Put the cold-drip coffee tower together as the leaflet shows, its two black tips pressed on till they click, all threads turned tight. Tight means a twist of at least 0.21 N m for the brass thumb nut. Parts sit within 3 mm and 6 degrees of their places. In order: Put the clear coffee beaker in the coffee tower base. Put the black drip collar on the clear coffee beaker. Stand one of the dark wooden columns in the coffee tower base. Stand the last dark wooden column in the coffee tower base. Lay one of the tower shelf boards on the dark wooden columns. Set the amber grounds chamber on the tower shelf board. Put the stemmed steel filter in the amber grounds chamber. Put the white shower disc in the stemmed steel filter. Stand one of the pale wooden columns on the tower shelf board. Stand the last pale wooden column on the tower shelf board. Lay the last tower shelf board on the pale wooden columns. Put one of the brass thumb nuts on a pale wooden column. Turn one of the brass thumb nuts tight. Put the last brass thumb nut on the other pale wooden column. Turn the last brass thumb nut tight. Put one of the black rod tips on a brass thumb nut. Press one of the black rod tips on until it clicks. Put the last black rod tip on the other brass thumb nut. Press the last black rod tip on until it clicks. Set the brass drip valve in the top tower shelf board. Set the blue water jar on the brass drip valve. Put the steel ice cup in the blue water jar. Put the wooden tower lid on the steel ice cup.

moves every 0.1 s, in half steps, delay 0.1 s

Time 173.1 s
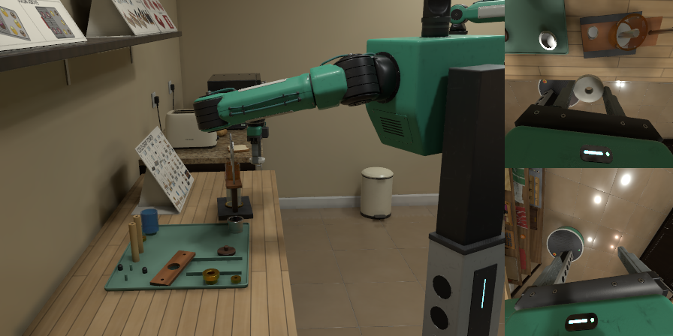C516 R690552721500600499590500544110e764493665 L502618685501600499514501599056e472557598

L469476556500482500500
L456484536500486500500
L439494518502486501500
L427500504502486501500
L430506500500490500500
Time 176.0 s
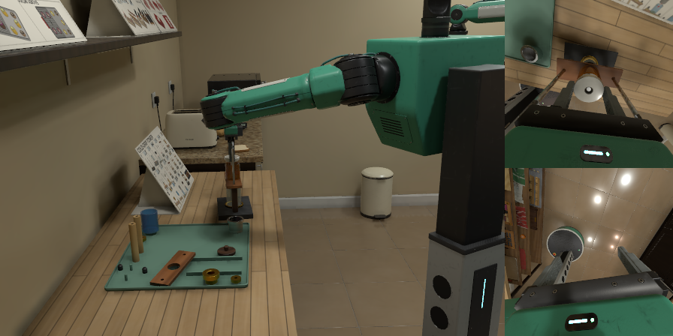C516 R690552721500600499590500544110e764493665 L478622700501600499492501600056e476558607

L500510498
L500510498
L501508498
L501508496
L501508496
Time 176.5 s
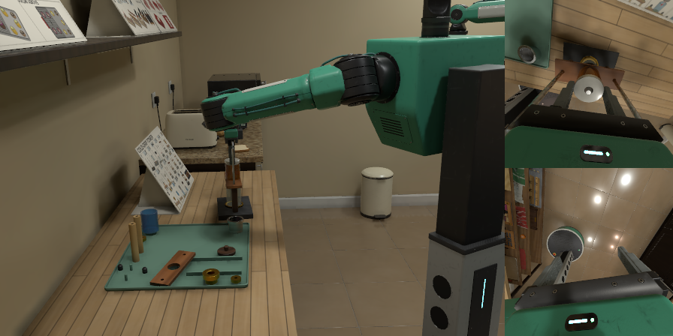C516 R690552721500600499590500544110e764493665 L478625700501600499492501600056e476559608

L500506498
hold
L500498498
hold
hold
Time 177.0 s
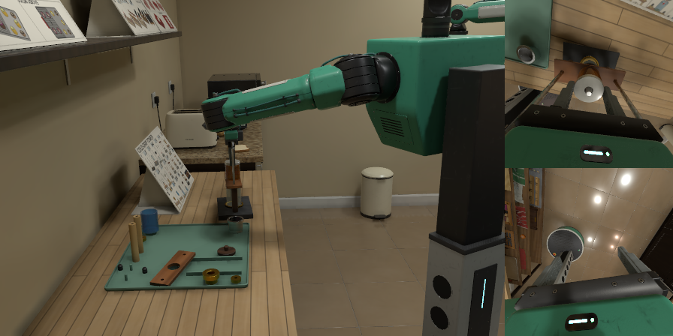C516 R690552721500600499590500544110e764493665 L479626700501600499492501600056e476560608

hold
hold
hold
L501498498500500500515
hold
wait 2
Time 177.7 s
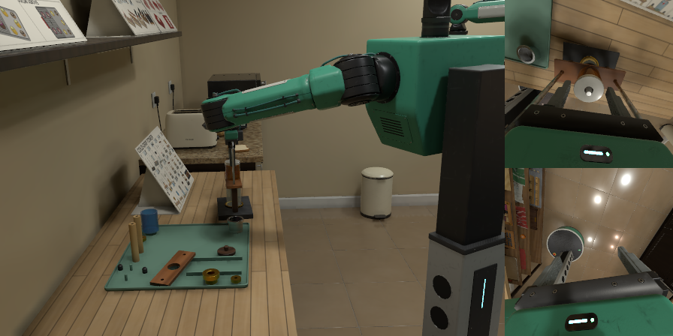C516 R690552721500600499590500544110e764493665 L479626700501600499492501600071e476560608

hold
L499486496
L499468496
L500444498
L501424498
L501406496
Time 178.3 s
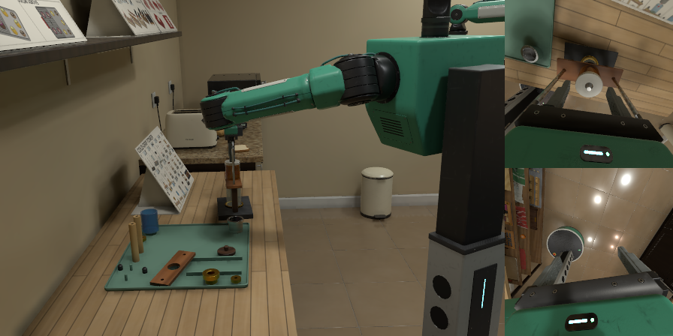C516 R690552721500600499590500544110e764493665 L478620700501600499492501600071e475558607

L499396494500498500467
L495396487499500502500e492452502
L488406478500502506500
L479426468501500510500
L473450458499500511500
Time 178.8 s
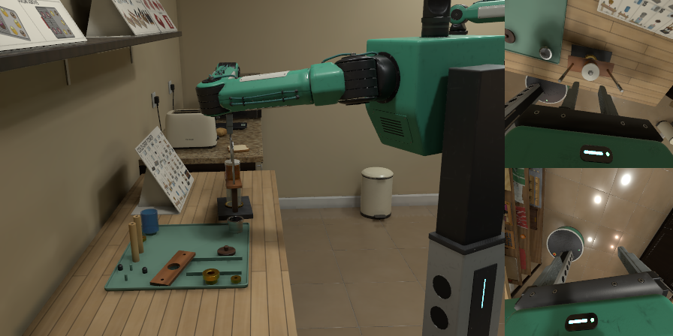C516 R690552721500600499590500544110e764493665 L477593698498600499492501600038e473547605

L463474444499502511500
L456496433499502513500
L447522423498502515500
L441542414499502519500
L439552408500502523500
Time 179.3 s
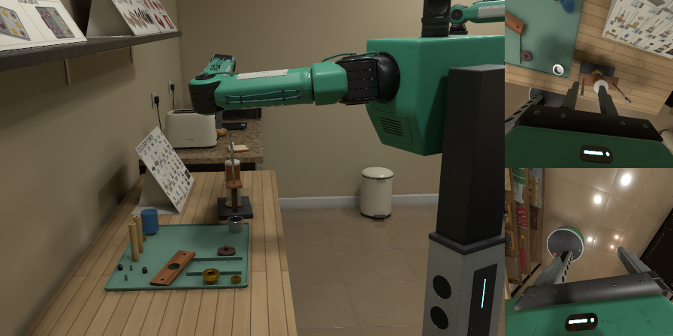C516 R690552721500600499590500544110e764493665 L466589682486599498493501600038e469544590

L437556407498502525500e495498408
L437558407499504527500
L435558407499504527500
L437560407499504527500
L437560407499502527500
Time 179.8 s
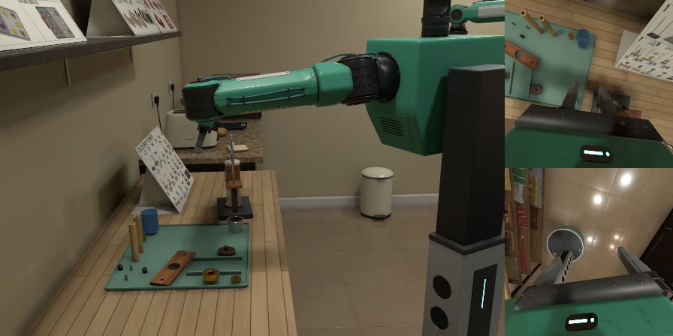C516 R690551721500600499590500544110e764493665 L449604657463593498496501600038e469544565

L437558407499502527500
L437556407500504525500
L437556407500504525500
L439556406500502523500
L440558412501502520500
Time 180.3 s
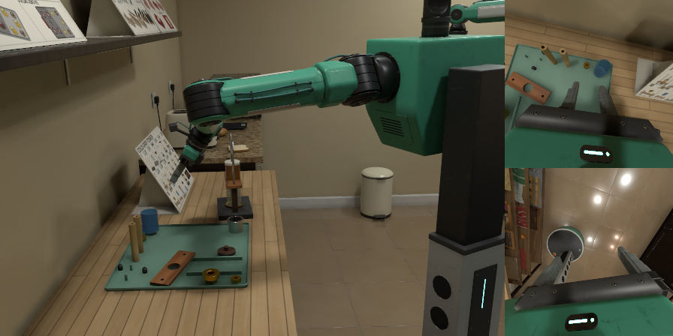C516 R690551721500600499590500544110e764493665 L431621631441581499499501600038e473543545

L440556420501502518500
L444552436499502513500
L454546456500502508500
L463536476501500506500
L475526492
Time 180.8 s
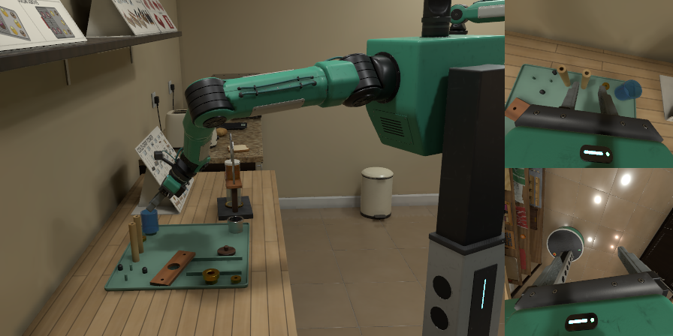C516 R690551721500600499590500544110e764493665 L416636612430572500501501600038e475542540

L487512497
L498502499
hold
hold
hold
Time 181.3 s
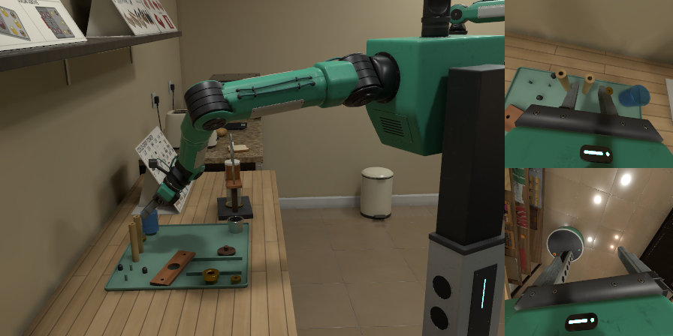C516 R690551721500600499590500544110e764493665 L412640611430571500501501600038e474544541

hold
hold
L502498500
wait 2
L492506500
L479518499
L473526499
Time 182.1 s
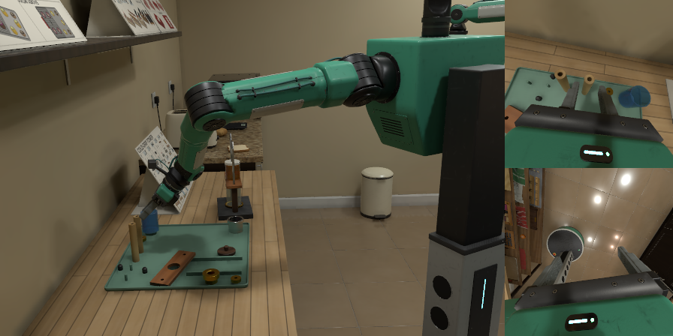C516 R690551721500600499590500544110e764493665 L411641611430571500501501600038e474544542

L471528499
L475522500
L483516498e495506520
hold
L500498500500500500477
